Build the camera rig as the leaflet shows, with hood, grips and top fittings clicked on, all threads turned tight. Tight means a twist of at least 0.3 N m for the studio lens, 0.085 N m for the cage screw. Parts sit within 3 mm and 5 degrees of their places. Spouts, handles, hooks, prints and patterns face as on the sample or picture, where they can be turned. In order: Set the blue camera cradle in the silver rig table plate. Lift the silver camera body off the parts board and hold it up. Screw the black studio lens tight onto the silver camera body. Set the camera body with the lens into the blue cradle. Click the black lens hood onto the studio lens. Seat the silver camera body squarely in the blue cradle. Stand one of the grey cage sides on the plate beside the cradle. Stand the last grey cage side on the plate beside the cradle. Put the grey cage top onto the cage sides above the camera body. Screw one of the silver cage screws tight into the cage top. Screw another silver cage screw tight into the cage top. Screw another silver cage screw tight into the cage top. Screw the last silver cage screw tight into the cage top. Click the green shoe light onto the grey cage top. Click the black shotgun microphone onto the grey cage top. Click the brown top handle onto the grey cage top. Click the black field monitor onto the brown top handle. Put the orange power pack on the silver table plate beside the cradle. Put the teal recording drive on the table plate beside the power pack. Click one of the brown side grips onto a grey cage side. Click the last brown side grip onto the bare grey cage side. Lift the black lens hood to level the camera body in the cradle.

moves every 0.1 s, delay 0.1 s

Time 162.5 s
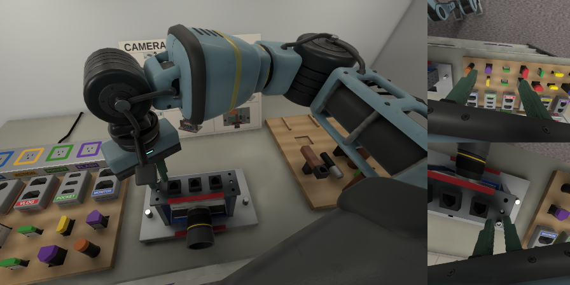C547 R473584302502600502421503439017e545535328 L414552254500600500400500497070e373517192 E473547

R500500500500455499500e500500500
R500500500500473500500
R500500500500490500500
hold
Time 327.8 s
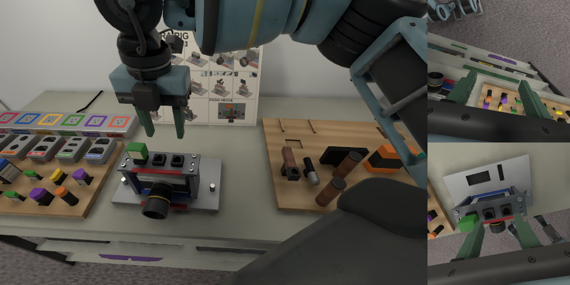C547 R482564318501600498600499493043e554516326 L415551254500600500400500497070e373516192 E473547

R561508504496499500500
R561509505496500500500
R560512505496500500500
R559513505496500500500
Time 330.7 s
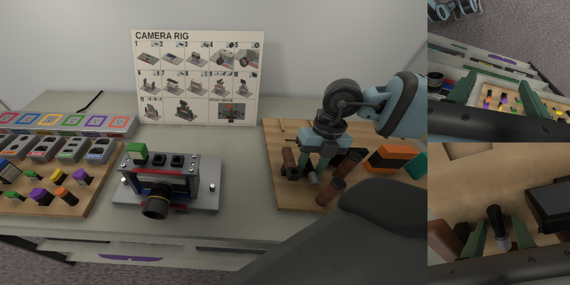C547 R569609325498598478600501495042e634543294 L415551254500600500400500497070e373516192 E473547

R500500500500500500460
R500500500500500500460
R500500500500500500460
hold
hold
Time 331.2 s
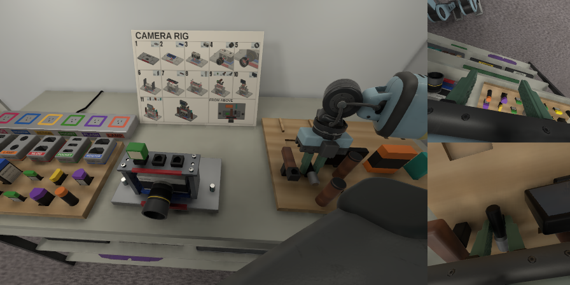C547 R569609325499598478600500495022e634543294 L414551254500600500400500497070e373516192 E473547

hold
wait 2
R500488500
R499474500
R495460499
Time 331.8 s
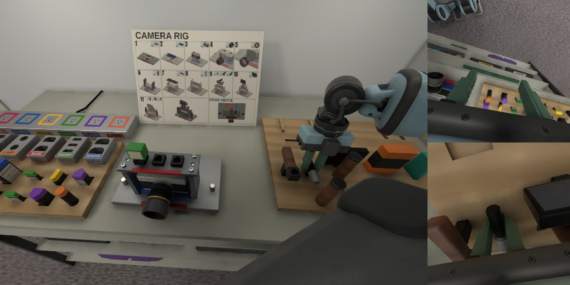C547 R569605325499598479600500495021e634543294 L414551254500600500400500497070e373516192 E473547

R489453498
R474454496
R458461494e476485531 Le500500500
R447469494e466480537
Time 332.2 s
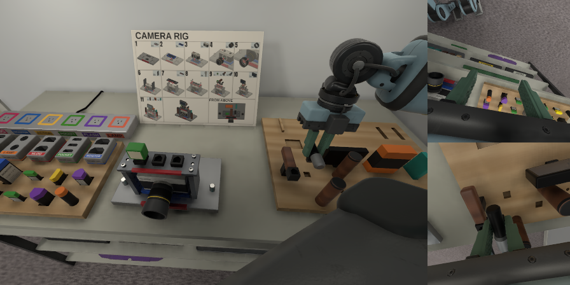C547 R561587324499598479600500495021e631540298 L414551254500600500400500497070e373516192 E473547

R442474494
R441480493500500500500
R439482492
R439485492
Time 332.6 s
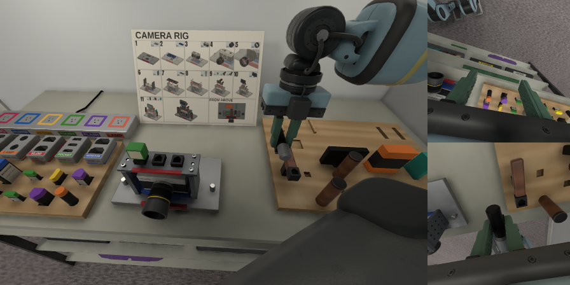C547 R540577321500598480600499495021e615532314 L415551254500600500400500497070e373516192 E473547

R438487493500501500500e444483526
R438490493e442484521
R438492493e441486516
R441495493e441489511
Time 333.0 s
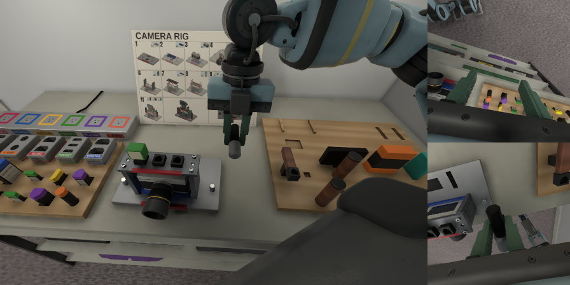C547 R510571318500598480600498494021e590525325 L414551254500600500400500497070e373516192 E473547

R445497494500500500500
R453499495
R462501496
R475505497
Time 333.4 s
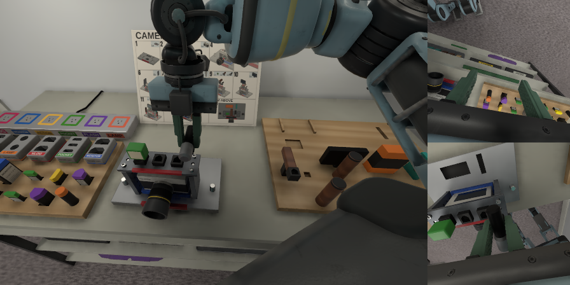C547 R488570315501598481600498494021e567521328 L415551254500600500400500497070e373516192 E473547

R486508499500501500500
R494507500
hold
hold
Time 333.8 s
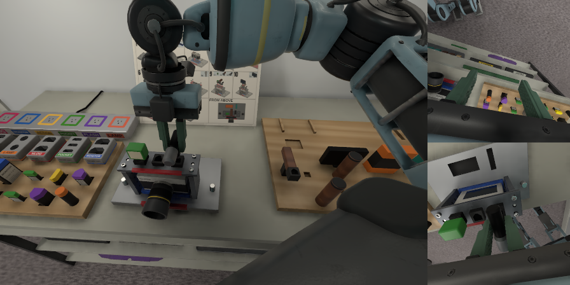C547 R482573315501598481600498493021e559522328 L415551254500600500400500497070e373516192 E473547

hold
R500500500500500501500
R500502500
R500503500500500501500
R500505500
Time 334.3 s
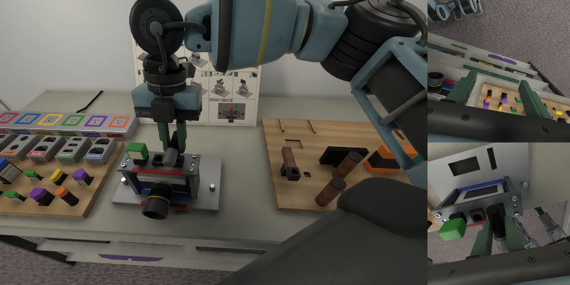C547 R482573315500598481600499493021e559523328 L414551254500600500400500497070e373516192 E473547

R500505500
R500506500
R500505500
R500505500
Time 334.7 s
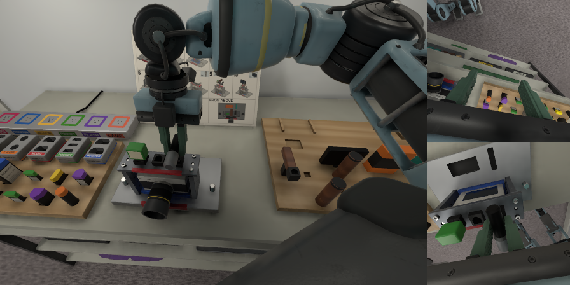C547 R482576315499598481600499493021e560524329 L414551254500600500400500497070e373516192 E473547

R500505500
R501505500
R501505500
R500505500
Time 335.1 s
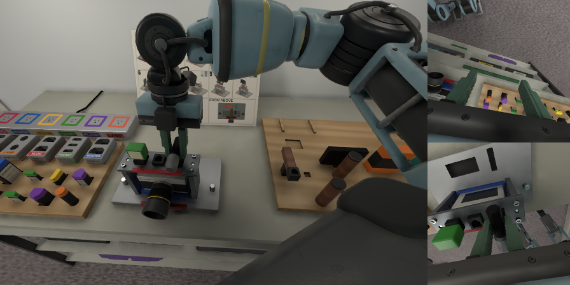C547 R482578315499598481600499493021e560525329 L414551254500600500400500497070e373516192 E473547

R500507500
R500509500
R500511500
R500513500
R500515500
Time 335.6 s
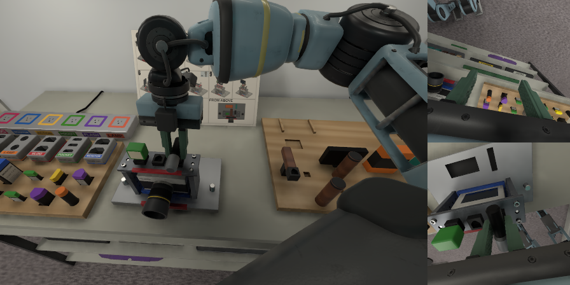C547 R482578315499598481600500493021e560526329 L414551254500600500400500497070e373516192 E473547

R500500501500500500500
hold
hold
hold
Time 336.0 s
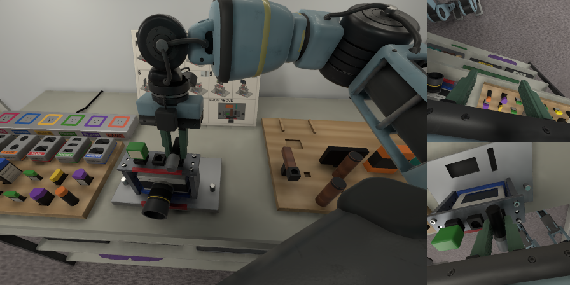C547 R482578315499598480600500493021e560526329 L415551254500600500400500497070e373516192 E473547

hold
hold
R500501500500500500525
hold
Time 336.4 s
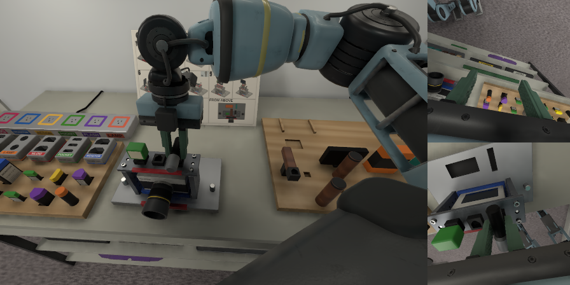C547 R482578315499598481600500493021e560526329 L414551254500600500400500497070e373516192 E473547

hold
hold
R500498500
R500489499
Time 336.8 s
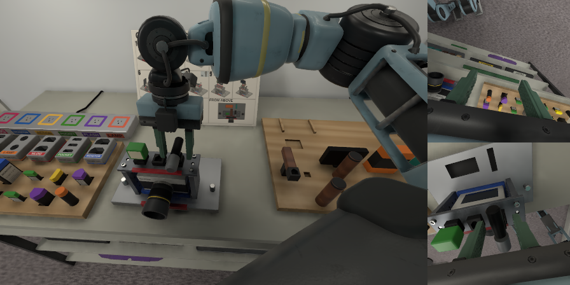C547 R482578315499598481600500493046e560526329 L414551254500600500400500497070e373516192 E473547

R501477500
R508467501501499500500
R519464502
R538476505503500499500
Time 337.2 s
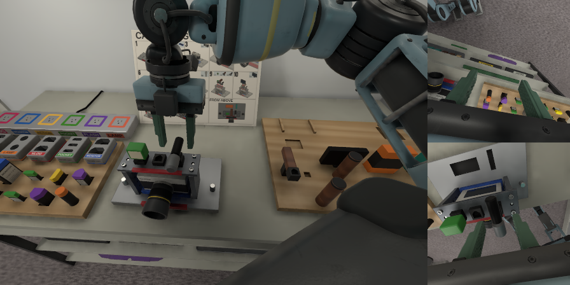C547 R484567315499598481600500494046e561522328 L415551254500600500400500497070e373516192 E473547

R554494508505500499500
R562506509505500499500e560505493
R563510509505500499500e561509489
R561514509504499499500e559513485
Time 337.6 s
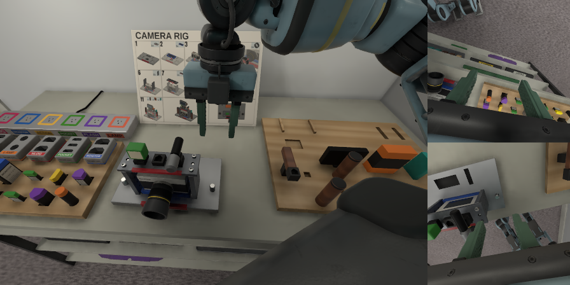C547 R507565318499599488600500494046e581520326 L414551254500600500400500497070e373516192 E473547

R560518509504499499500e559515480
R559521509505500499500
R558523509505500499500
R554526508504500499500
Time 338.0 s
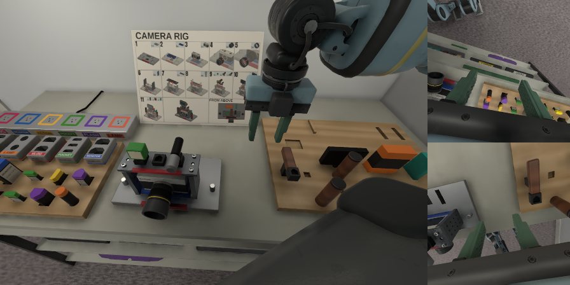C547 R530572322500600493600500495046e607527318 L414551254500600500400500497070e373516192 E473547

R548528507504500499500
R536529506503500499500
R523530504502500499500
R511526502
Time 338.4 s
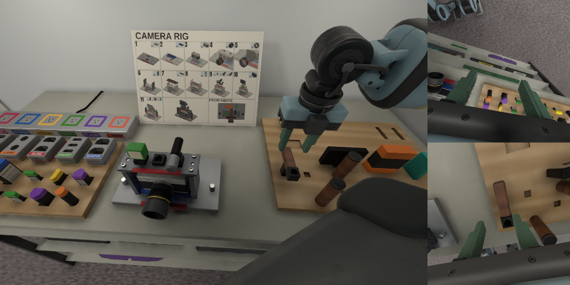C547 R551585325500600499600500495046e624536306 L414551254500600500400500497070e373516192 E473547

R504520501
R501512501
R500504500
hold
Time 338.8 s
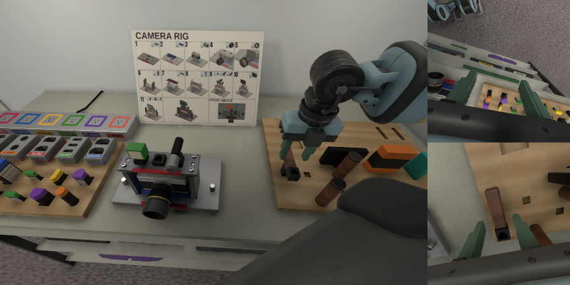C547 R553592325501600499600499495046e627539303 L414551254500600500400500497070e373516192 E473547

hold
R500510501
R500520501
R500521501
R499515501
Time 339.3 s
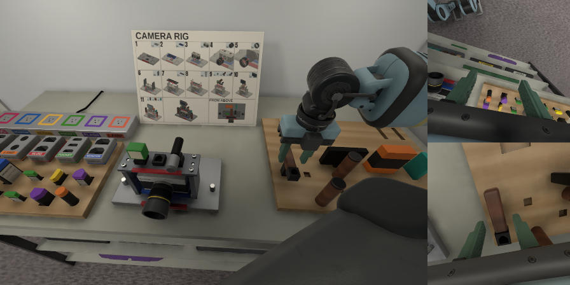C547 R553597325501600499600499495046e627540303 L414551254500600500400500497070e373516192 E473547

R499509501
R500503500
hold
R500500500501500500460
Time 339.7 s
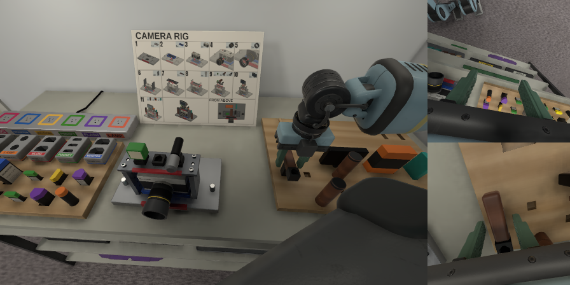C547 R553601326501600499600499495046e627541304 L414551254500600500400500497070e373516192 E473547

R500500500501500500460
R500500500500500500460
R500500500500500500471
hold
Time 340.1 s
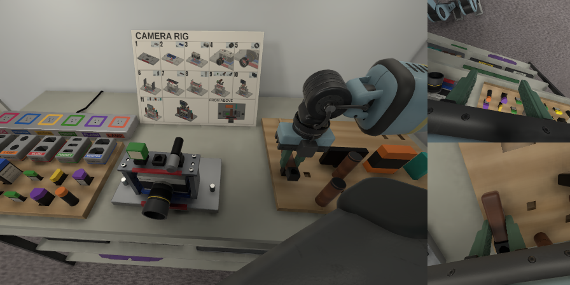C547 R553601326501600500600499495024e627541303 L414551254500600500400500497070e373516192 E473547

hold
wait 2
R500488500
R500474500
R500458500e499487501 Le500500500
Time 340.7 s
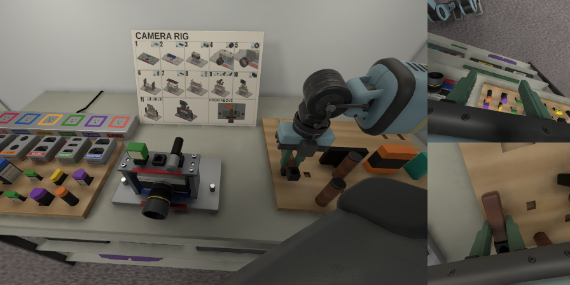C547 R553601325501600500600499495023e627541303 L414551254500600500400500497070e373516192 E473547

R499449499
R495441498
R491439497499500500500
R482442495
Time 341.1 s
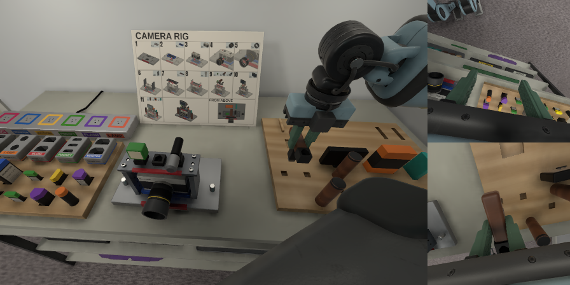C547 R552578325501600500600499495023e626535304 L414551254500600500400500497070e373516192 E473547

R471447492e471471521
R458459488e462468524
R448471486e455470525
R442481485e447473524
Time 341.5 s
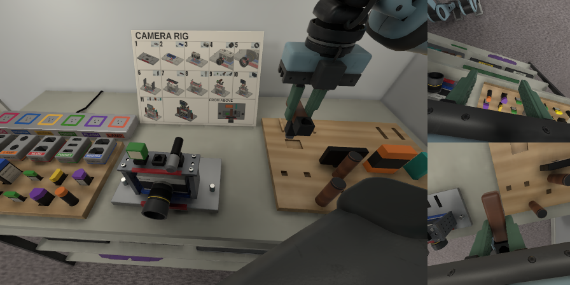C547 R541556322501600500600499494023e613524313 L414551254500600500400500497070e373516192 E473547

R440486485e444475520
R439488486e442477516
R439488487e440479511
R438490489e439483507
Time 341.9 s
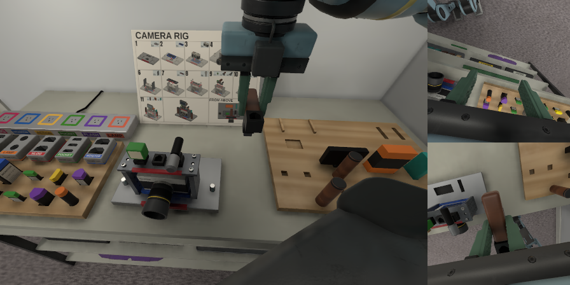C547 R515549316502600500600498494023e589512322 L414551254500600500400500497070e373516192 E473547

R438492492500500500500e438485502
R437496497e438488498
R439501501
R449515506
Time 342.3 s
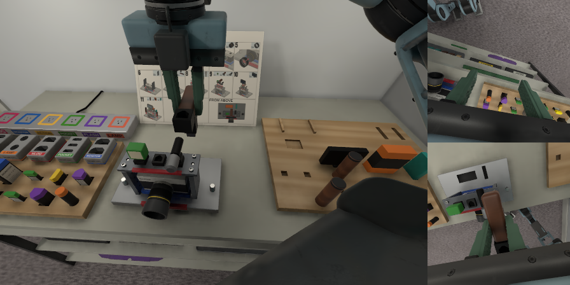C547 R488546313503600501600497494023e562506323 L414551254500600500400500497070e373516192 E473547

R463530509
R480536508501501500500
R492536504
R498530502
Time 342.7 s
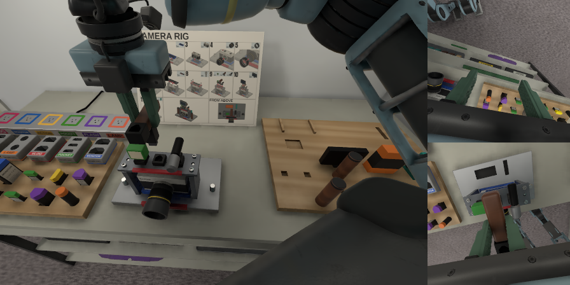C547 R472554314503600501600498494023e547510322 L414551254500600500400500497070e373516192 E473547

R501521501
R501511501
hold
hold
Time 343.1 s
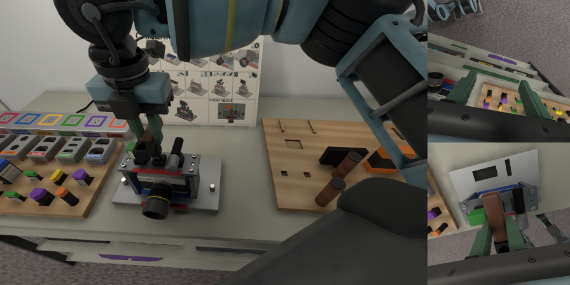C547 R471566315503600502600498493023e547515324 L414551254500600500400500497070e373516192 E473547

hold
R501500500
R501501501500501501500
R501503501
R501503501
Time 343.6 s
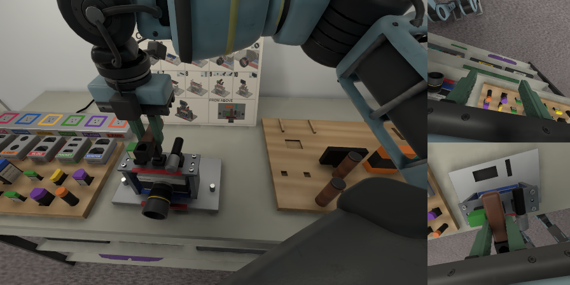C547 R471566315502600502600498493023e547515324 L414551254500600500400500497070e373516192 E473547

R500503500
R500504500
R500505500
R500505500
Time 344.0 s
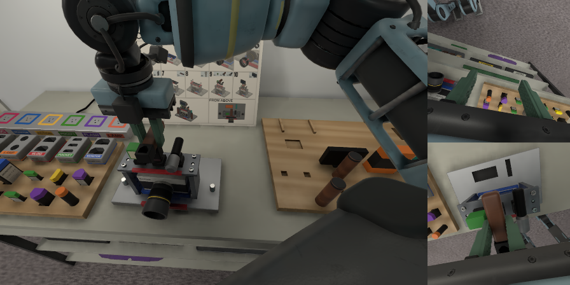C547 R471568315502600502600498493023e547516325 L414551254500600500400500497070e373516192 E473547

R500505500
R500505500
R500506500
R500506500
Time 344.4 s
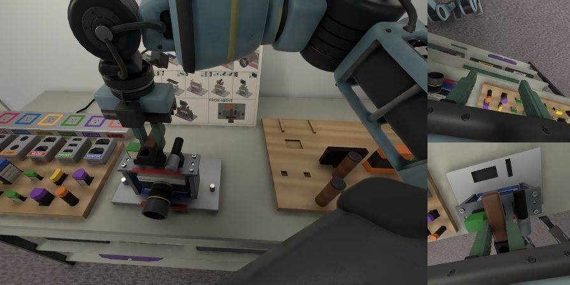C547 R471570315502600502600499493023e547517325 L414551254500600500400500497070e373516192 E473547

R500508500
R500510500500500500500
R500512501
R500515501
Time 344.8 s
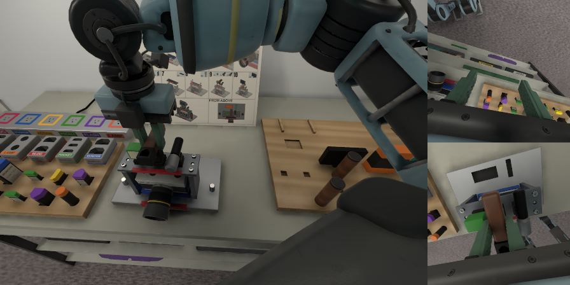C547 R471570316501600503600499492023e547517326 L414551254500600500400500497070e373516193 E473547

R500516501
R500500501
hold
hold
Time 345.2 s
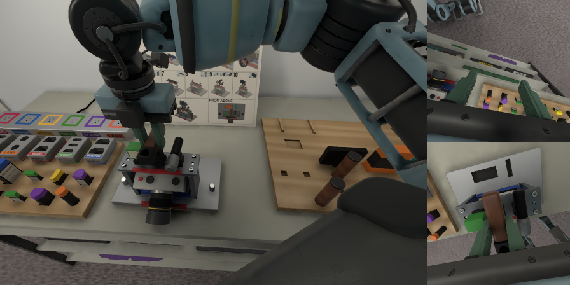C547 R472570316501600502600499493023e548517325 L414551254500600500400500497070e373516192 E473547

hold
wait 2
R500503500
R500505500
R500507500
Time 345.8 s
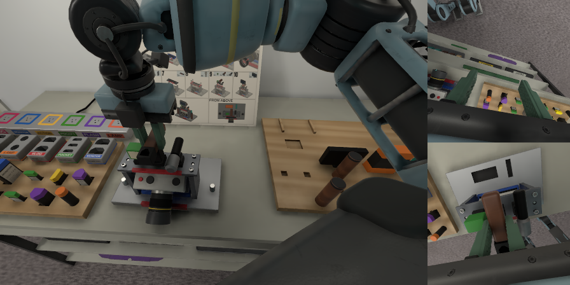C547 R472570316501600502600499493023e547517325 L414551254500600500400500497070e373516192 E473547

R500509500
R500511500
R500513500
R500515500
R500517500
R500519501
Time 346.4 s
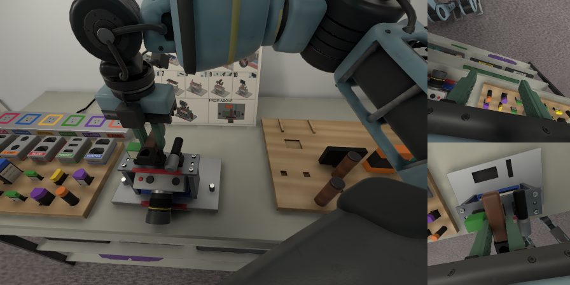C547 R471570316501600503600499492023e547517326 L414551254500600500400500497070e373516193 E473547

R500521501
hold
hold
hold
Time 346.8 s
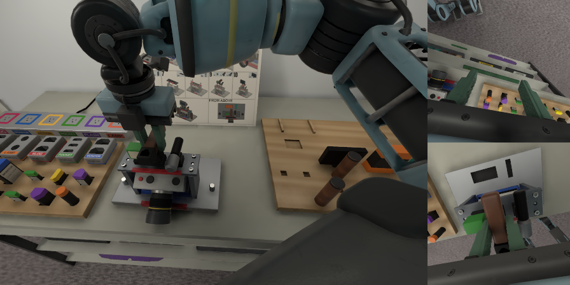C547 R471572316502600502600498493023e547518326 L414551254500600500400500497070e373516193 E473547

R500509500
R500503500500500500525
R500501500
R499500500500500501500
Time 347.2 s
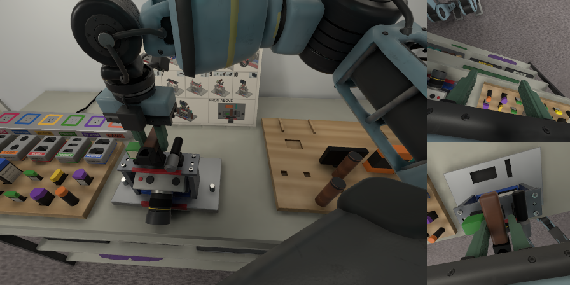C547 R472571316502600502600498493038e547518325 L414551254500600500400500497070e373516192 E473547

R498502500
R498500500
R498490500
R499476500
